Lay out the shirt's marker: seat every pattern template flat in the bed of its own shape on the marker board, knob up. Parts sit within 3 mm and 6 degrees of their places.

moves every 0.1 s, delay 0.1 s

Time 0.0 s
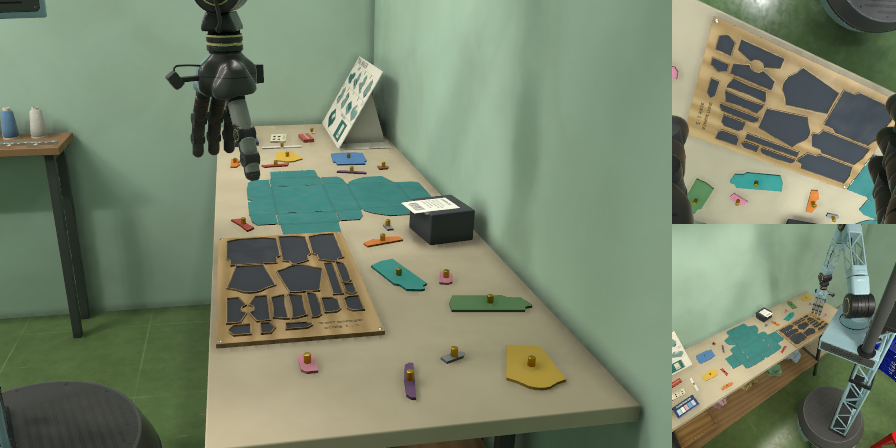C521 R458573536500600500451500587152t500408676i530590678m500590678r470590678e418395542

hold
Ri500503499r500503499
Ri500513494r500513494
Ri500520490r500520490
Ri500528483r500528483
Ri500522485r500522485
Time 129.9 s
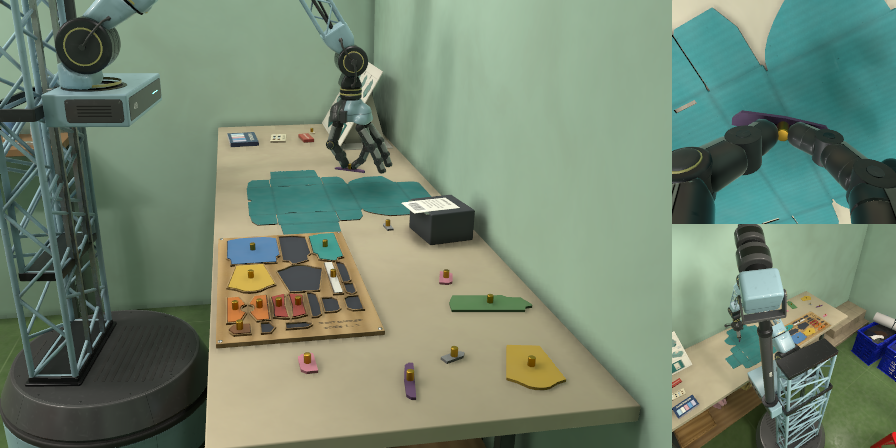C521 R513624703500600501594500465007t500483675i530600674m500513678r470599675e444462696

R497500437500512500500i500496502r500498501
R497499435500512500500
R496499435500512501500r500497501
R496500436500512501500
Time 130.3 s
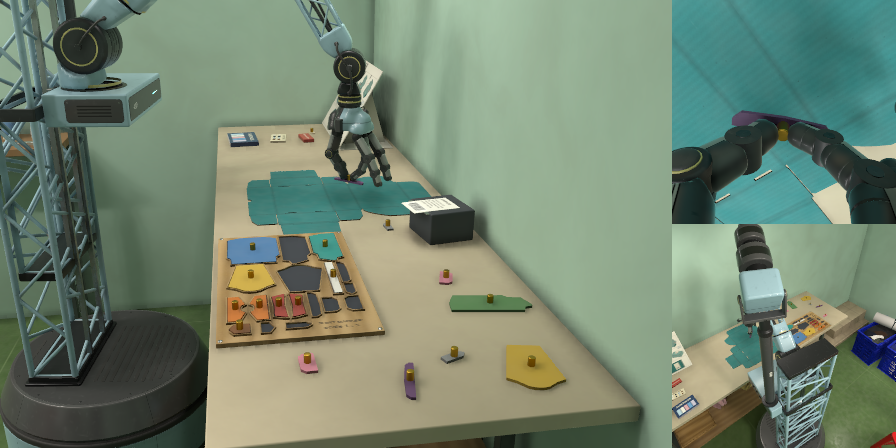C521 R512624677500600500586500449007t500483675i530596676m500513678r470597675e444461682

R497501436499512500500
R497500435499512499500i500499500m500486495r500499500e498503465
R497499436500512500500e497504464
R497499435500512500500
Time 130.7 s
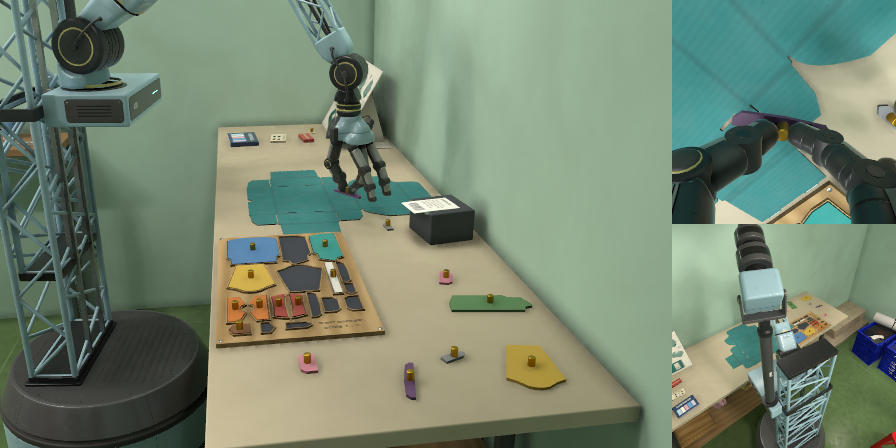C521 R511624647500600500575500433007t500483675i530595676m500513678r470595676e443462665

R497500436500512500500
R497500437499512500500
R496500436499512500500
R497500436500512499500
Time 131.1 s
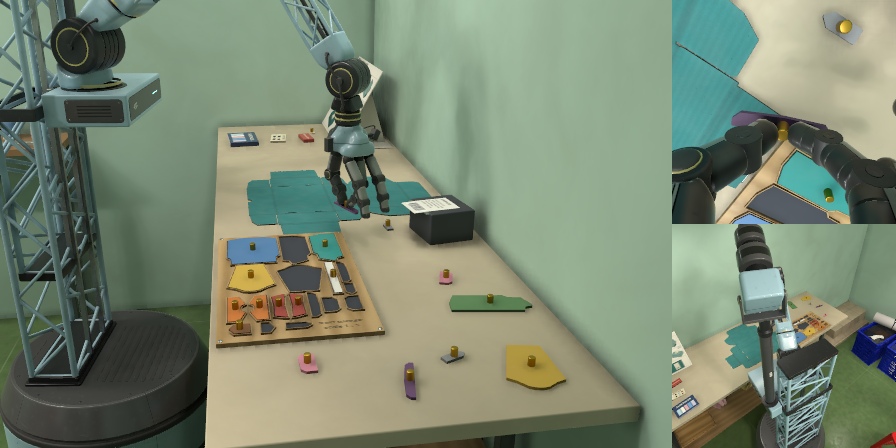C521 R510624621499600500562500422007t500483675i530595676m500513678r470595676e443465652

R497500436500512499500
R496500435499512500500
R497500436499512500500
R497502437500512500500
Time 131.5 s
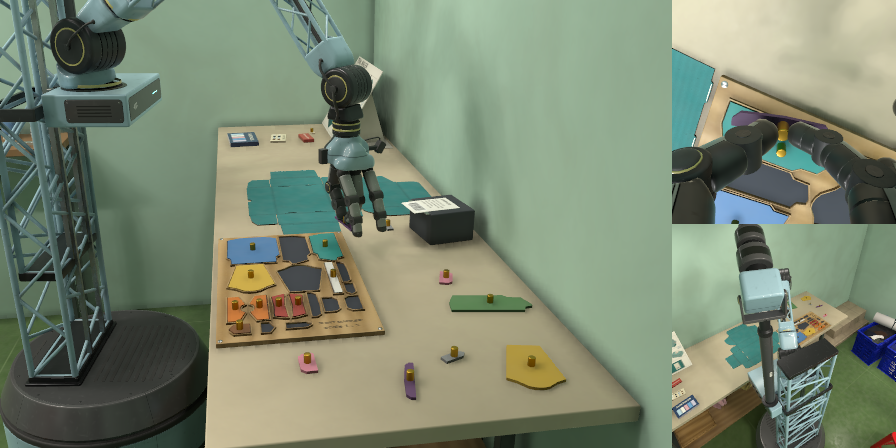C521 R509624598500600500549500413007t500483675i530595676m500513678r470595676e442469643

R497504436500512499500
R497508441499511499500
R497510450499510500500
R498511462499508500500
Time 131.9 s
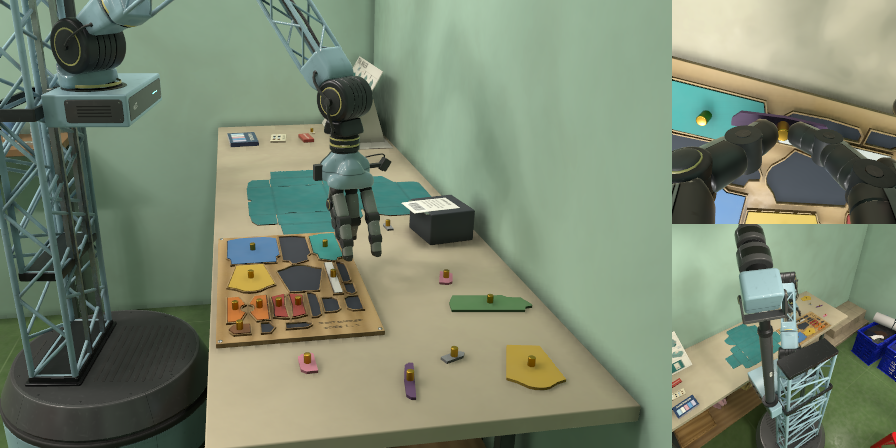C521 R508626571500600500533500406007t500483675i530595676m500513678r470595676e443481628

R499510473499505499500
R499508484500503499500
R500505492
hold
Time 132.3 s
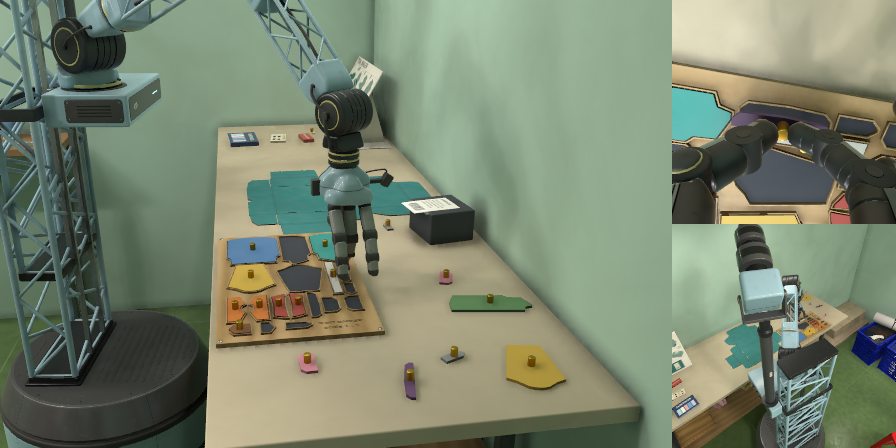C521 R507630562500600501528501404007t500483675i530595676m500513678r470595676e443486623

R500501500499500500500
hold
hold
R500504500500499500500
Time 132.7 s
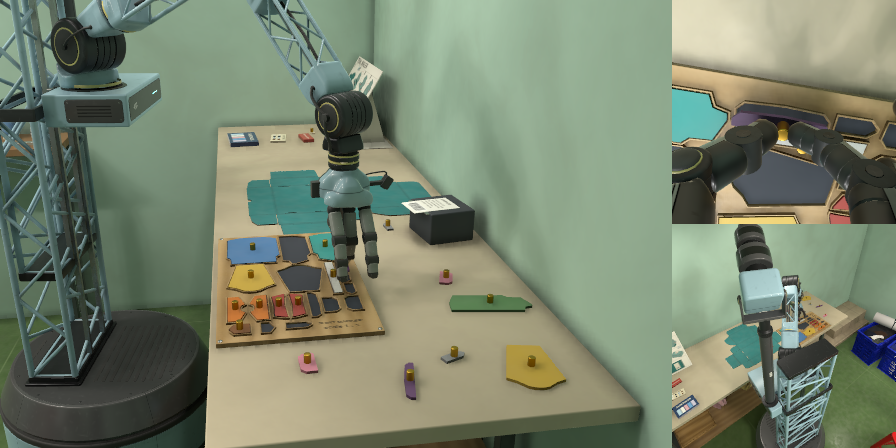C521 R507630562500600500528500404007t500483675i530595676m500513678r470595676e443486623

R500508500
R500510500
R500508500
R500506500
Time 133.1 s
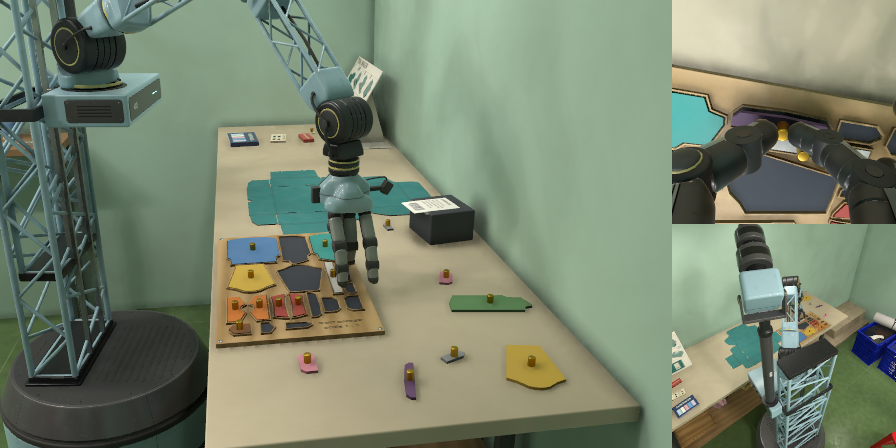C521 R507634562500600500528500404007t500483675i530595676m500513678r470595676e444489622

R500505500
R500504500
hold
R499501500
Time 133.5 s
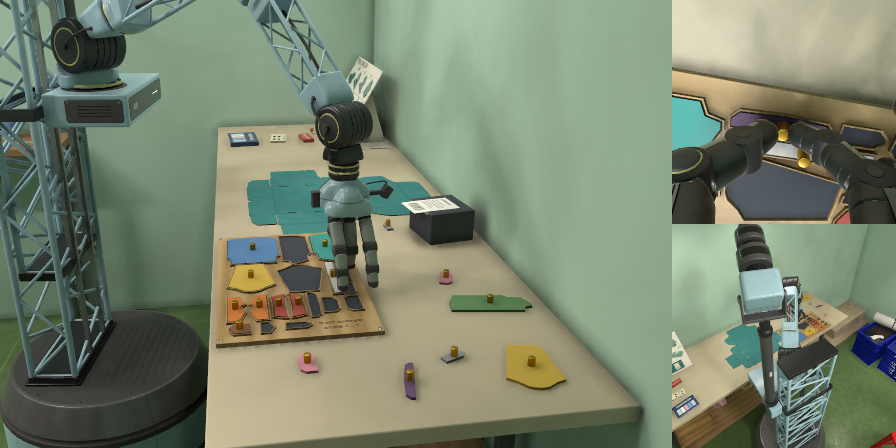C521 R507635562500600500528500404007t500483675i530595676m500513678r470595676e444490622

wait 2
Rt500504498m500493497
R500500500t500499500m500499500
Rm500501500
Rt500499500
R500499500t500499500m500501500
R500498500t500499500m500501500
R500496500t500495500i500502499m500505500r500502499
R500494501t500491500i500515492m500510500r500514492
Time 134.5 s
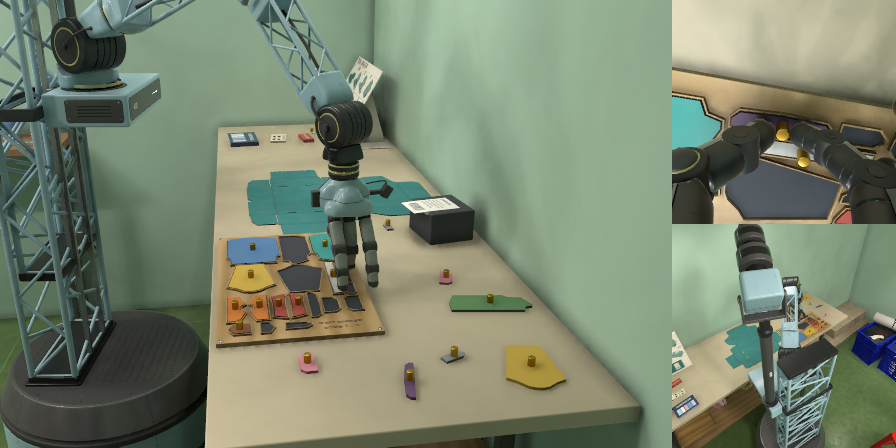C521 R507635562500600500528500404011t500481676i530595676m500515678r470595676e444489622

R501491504500501500500t500491500i500520489m500510500r500520489
R503489509500502500500t500495500i500520488r500518489
R508488520500505500500i500515489r500513491
R513489531500508500500i500510492r500511492
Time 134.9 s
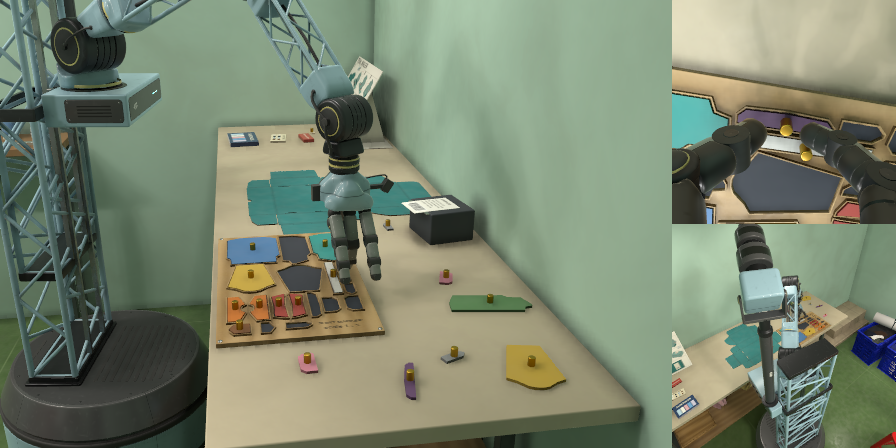C521 R508632564500600500527500404029t500473676i530613666m500525678r470612666e444487624

R518492544500512500500i500507494
R521496553500514501500r500505496
R523498557500515501500i500502498r500502498
R523500557500515500500
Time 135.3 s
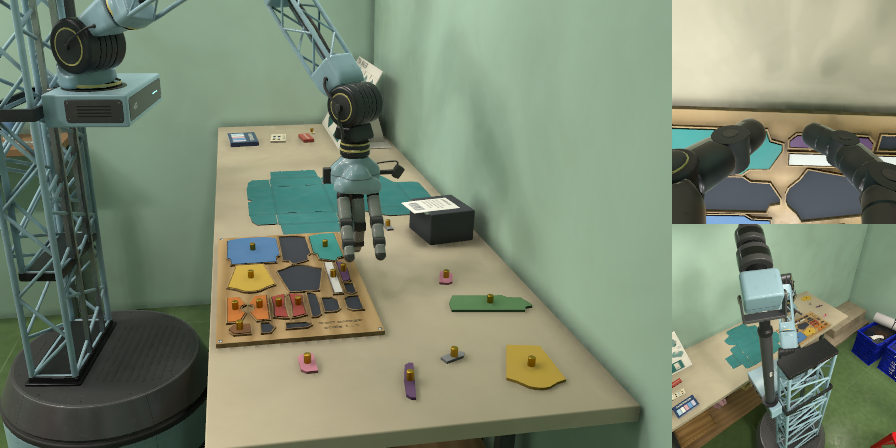C521 R515628583500600500509500400030t500473676i530624658m500526678r470623659e450482640

R522500556500515500500r500503497
R523500557500515500500r500504496
R523500557500515500500
R523501556500514500500
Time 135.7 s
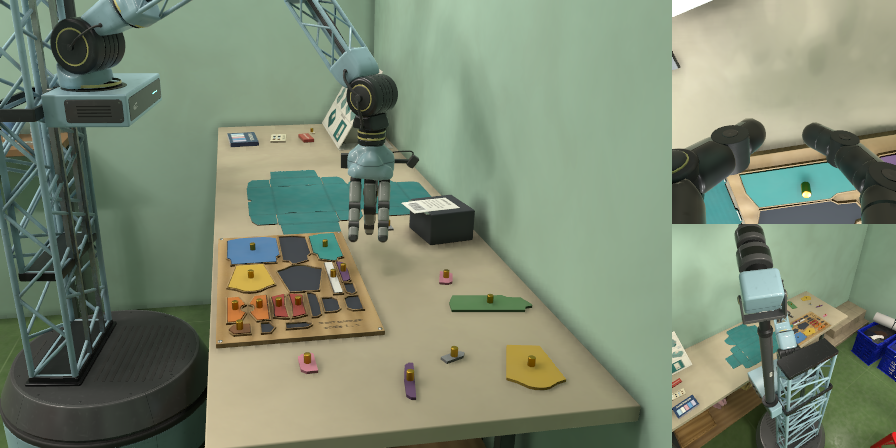C521 R525628606500600500487500401030t500473676i530624657m500526678r470622659e455481657

R520503550500513500500e509503532
R518505544500511500500e508505527
R513506534501509500500
R510506525501506500500
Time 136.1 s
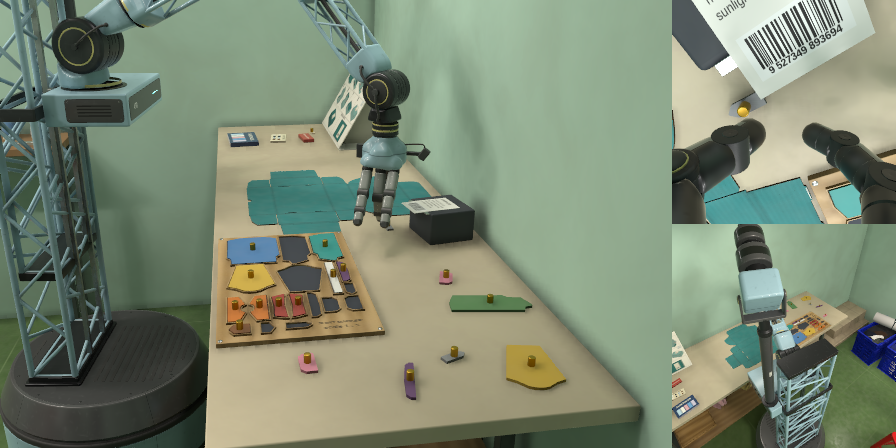C521 R532630626500600500469499405030t500473676i530624657m500526678r470622660e458483669

R506505514500504499500
R503503506
R500501502
hold
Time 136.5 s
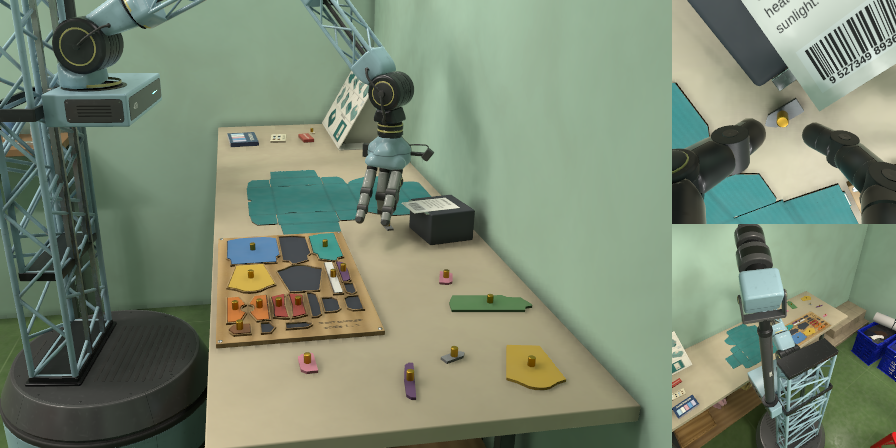C521 R535631632500600500465500406030t500473676i530624657m500526678r470622660e459484672

R500500500
hold
R500501500t500501500m500497499r500503497
R500506500t500505500m500494499
R500511500m500494500
R500513500t500505500
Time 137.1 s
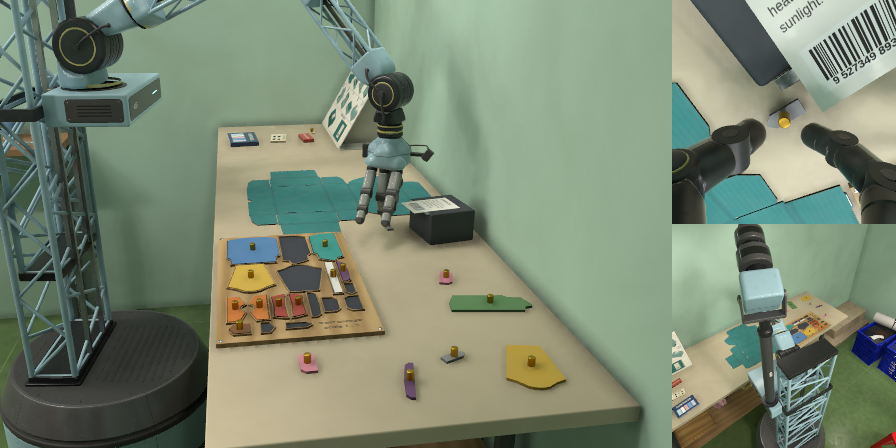C521 R535633632500600500465500406024t500475676i530624657m500522678r470621660e460486672

R500511500t500505500m500496500
R500508500t500505500m500495500
R500505500t500505500m500495500
Rt500505500m500495500
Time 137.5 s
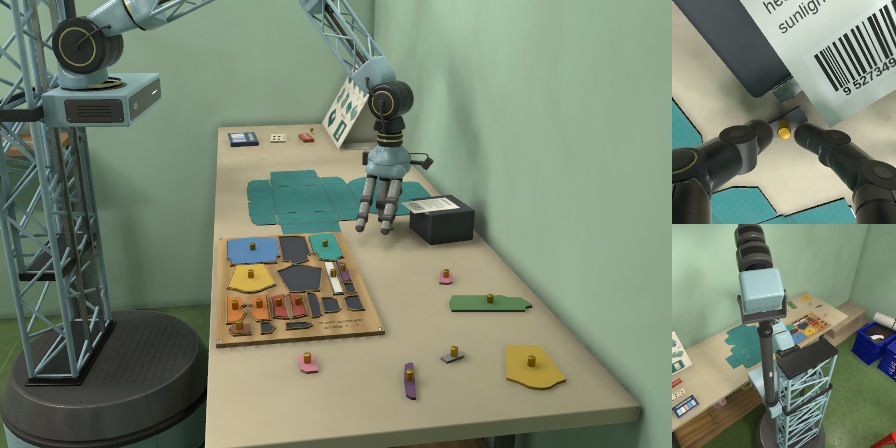C521 R535637632500600500465500406015t500480676i530624657m500518678r470621660e461488671

Rt500505500m500495500
Rt500501500m500499500
Rt500503498i500499501m500494497r500503498
Rt500506497i500494505m500489495r500499501
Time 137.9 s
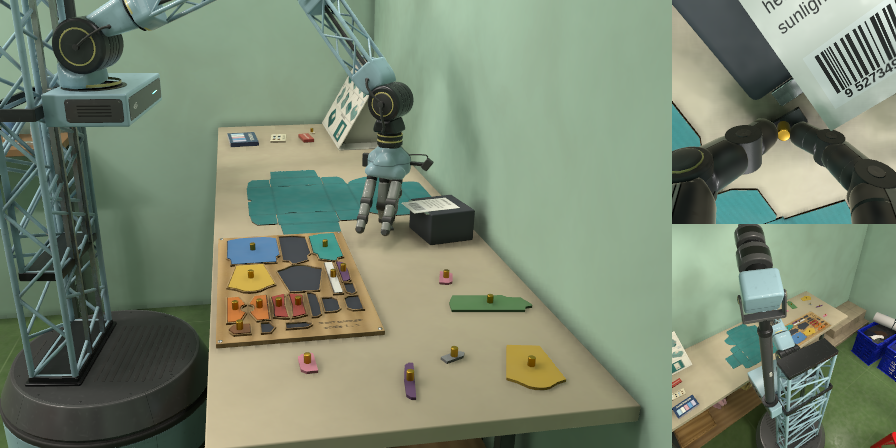C521 R535637632500600500465500406009t500482676i530624657m500515679r470621660e461488671

Rt500509496i500493506m500485493r500494505
R500497500i500492506m500486494r500492506
R500493500i500492506r500491507
R499488498500498500500i500492506r500492506
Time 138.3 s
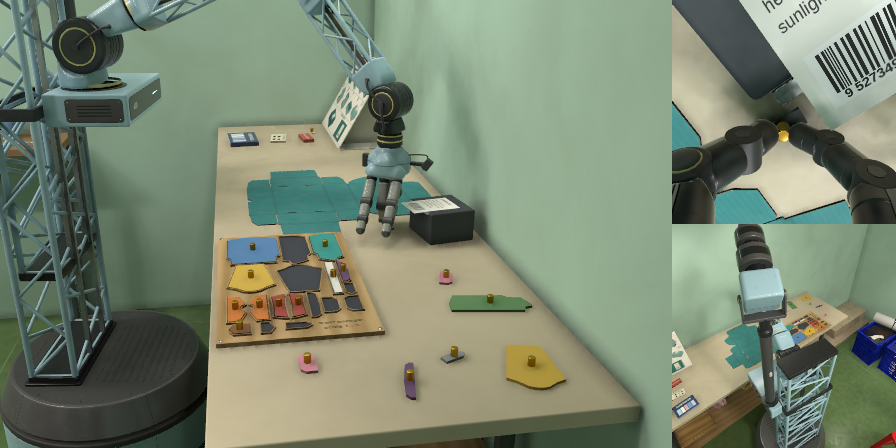C521 R535637632500600500465500406007t500483675i530617663m500513677r470615665e461488671

R498484494500494500500i500492505r500492505
R496482486500486501500i500492505r500494504
R494483478500479501500i500492505
R492487469501471500500i500492505r500495503
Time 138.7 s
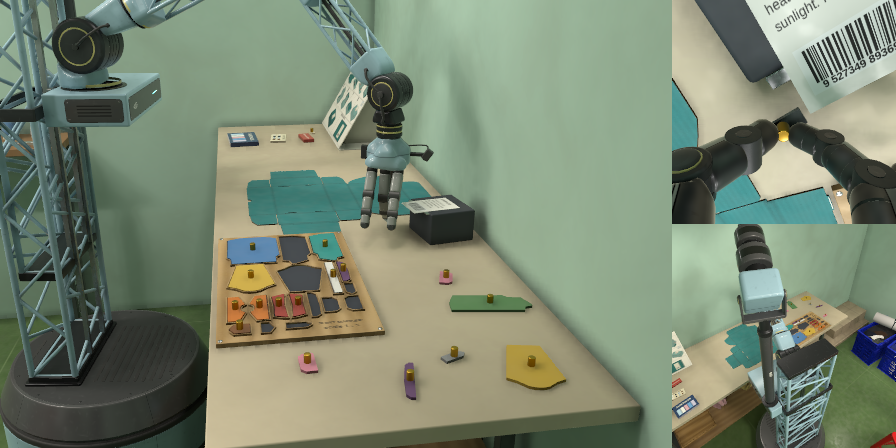C521 R533631628500600500478500402007t500483675i530607670m500513677r470607671e459484669

R490490463501465500500i500492505r500496502
R488495460500462500500i500493504
R489498461500462500500r500498501
R489500461500462500500r500496502
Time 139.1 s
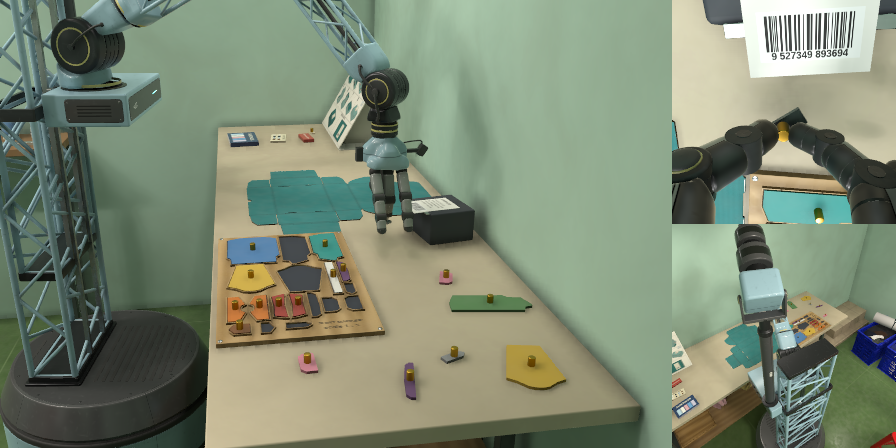C521 R529627611500600500534500406007t500483675i530598675m500513677r470603673e453481651

R489500460500462501500
R488500460500462501500
R489500461500462500500r500497501
R489500461500462500500
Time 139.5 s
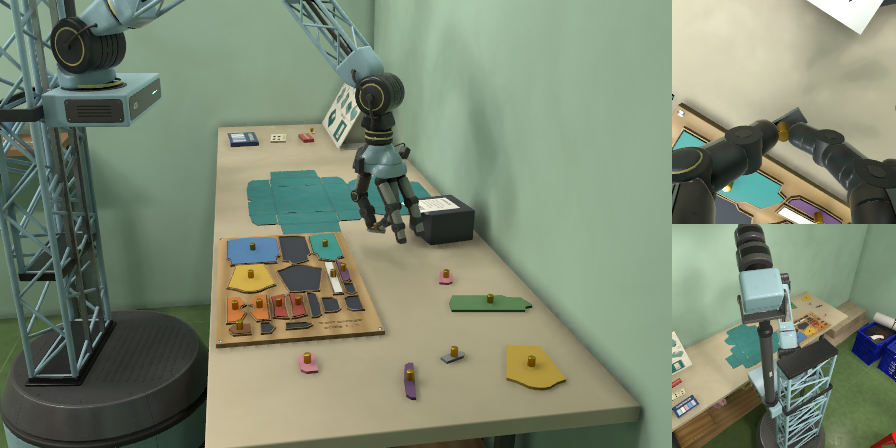C521 R525627595500600500578500437007t500483675i530597676m500513677r470599675e448482636

R489500461500462500500
R489500461500462500500m500487495r500497501
R488500460500462500500
R488500461500462500500
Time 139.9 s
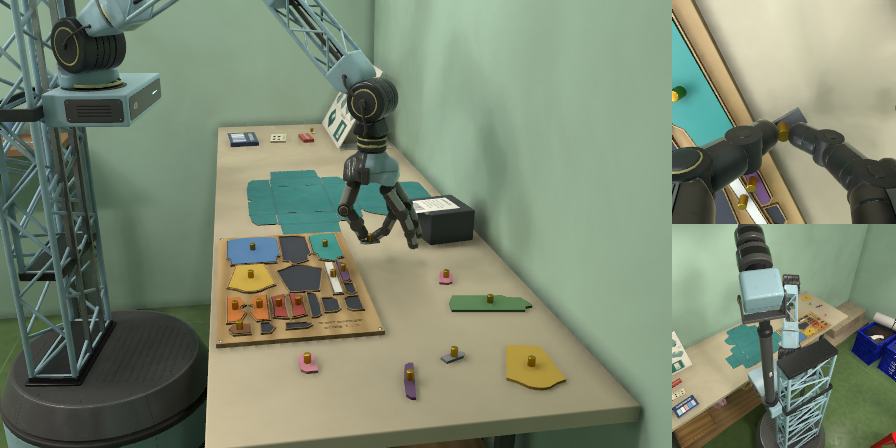C521 R520627579500600500599500487007t500483675i530597676m500513677r470595676e441485621

R489500461500462500500
R489500461500462500500
R489500461500461500500
R489501461500461500500
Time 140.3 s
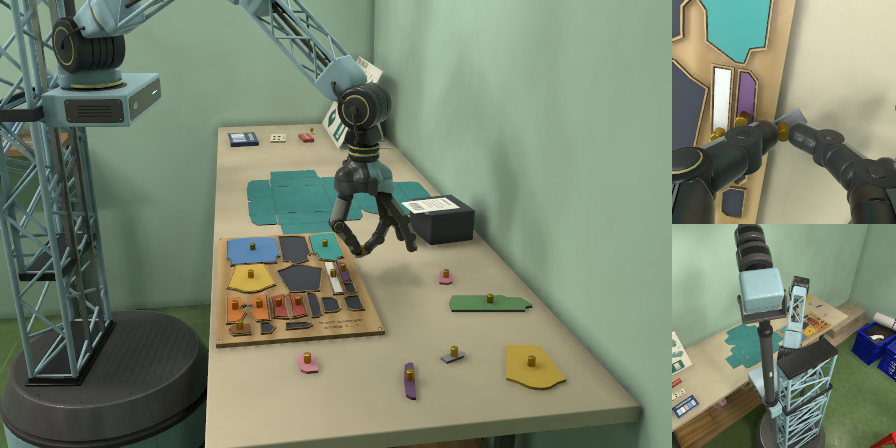C521 R517627565500600500594500535007t500483675i530597676m500513677r470595676e435489610

R489501462500462500500
R490502464500466500500
R491504469500470500500
R493505477500477500500
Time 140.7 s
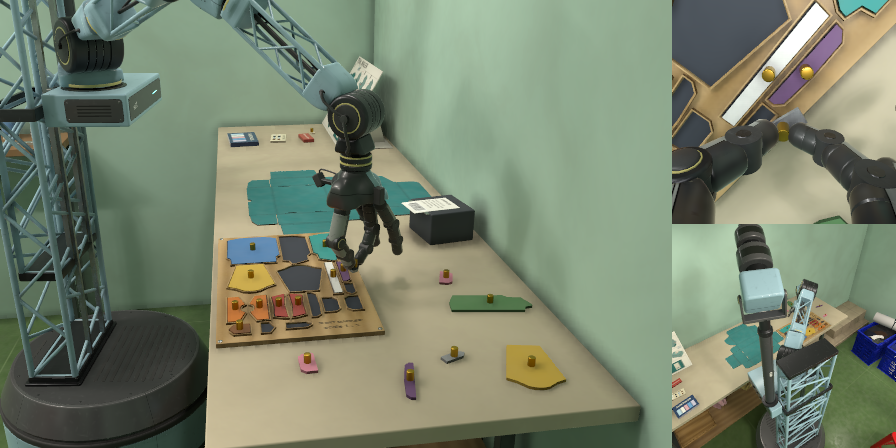C521 R512628548500600501560500580007t500483675i530597676m500513677r470595676e427498596

R496505484499484500500
R498504491499490500500
R499503496
R499502498500498500500
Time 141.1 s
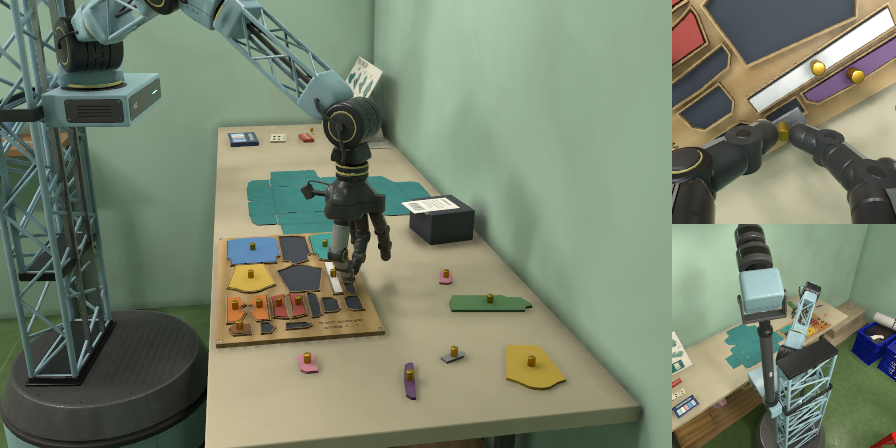C521 R511630543500600500546500589007t500483675i530597676m500513677r470595676e425501593

hold
hold
hold
R500503501
R501507502
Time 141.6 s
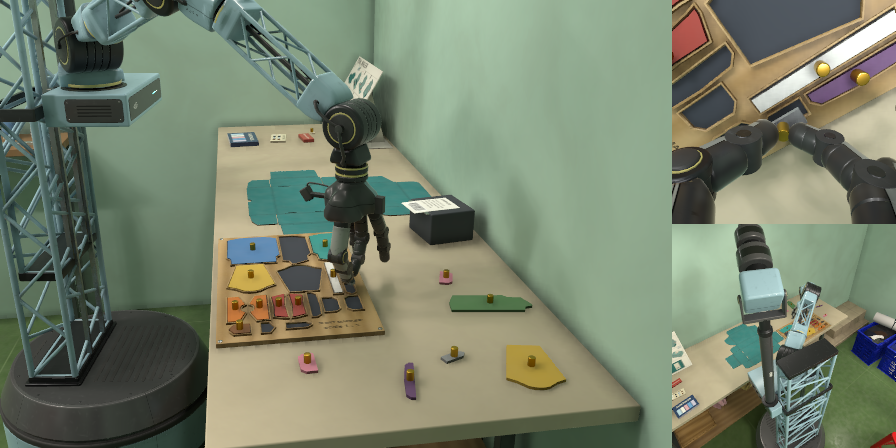C521 R511630543500600500545500589007t500483675i530597676m500513677r470595676e425501593

R501509502
R500508501
R500506500
R500505500
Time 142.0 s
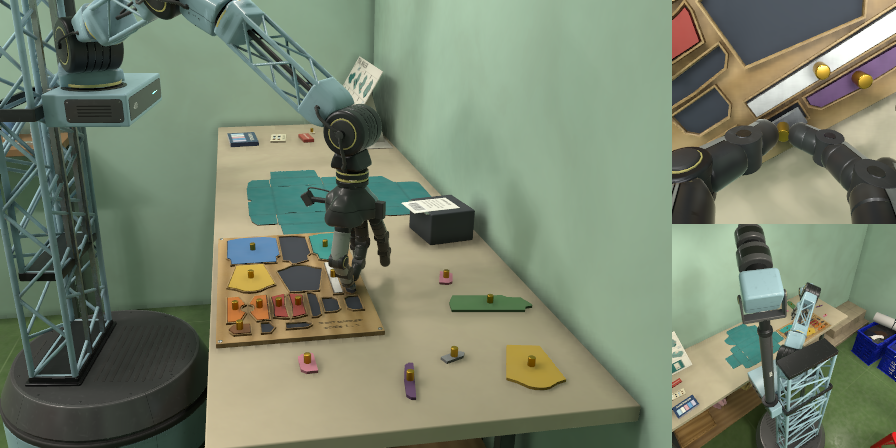C521 R511633544500600500545500589007t500483675i530597676m500513677r470595676e426503593

R500503500
R500502500
R500501500
hold
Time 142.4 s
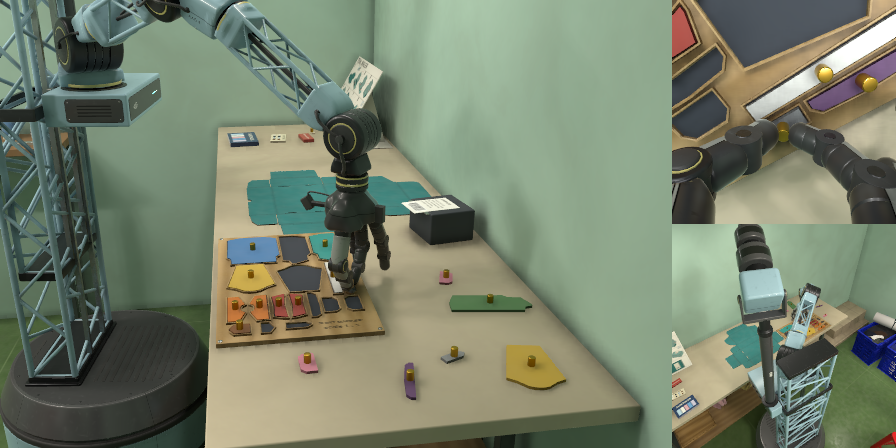C521 R511635543500600500545500589007t500483675i530597676m500513677r470595676e426504593

hold
Rt500504499m500493498
R500499501t500499500m500499500
Rm500501500
